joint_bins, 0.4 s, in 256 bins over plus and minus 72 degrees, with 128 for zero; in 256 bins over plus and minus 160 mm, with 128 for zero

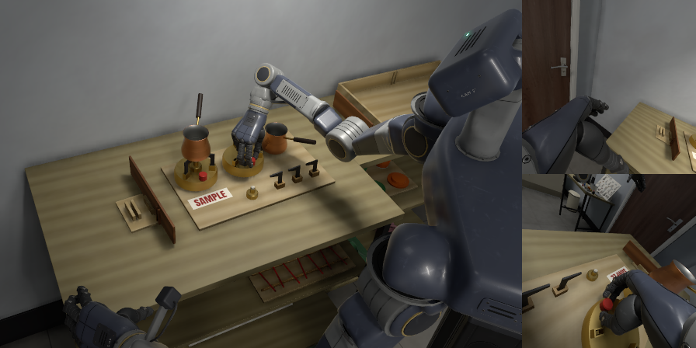R joints 39 56 -18 38 53 -107 -98, 520 -372 64, -9 6 -99, 19 98 4, 24, tips 14 28 124, 24 67 125, 6 67 125, -10 42 57, -22 42 52. L joints 43 32 -2 100 61 -89 10, 521 311 268, 31 -72 -62, -95 -24 -20, 96, tips 15 12 123, 21 -106 124, 4 -106 125, -13 -107 122, -28 -104 102. Torso joints 577. Base. Camera 160 736 1052, 21 -72 -67, -93 -35 8

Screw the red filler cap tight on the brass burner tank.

130 122 128 142 127 129 129 71 128 127 128 128 129 128 128 128 128 128 128 130 128 127 131 128 128 128 128 128 128 128 255 128 128 128 128 128 128 128 128 128 128 128 128 128 128 128 128 128 128 128
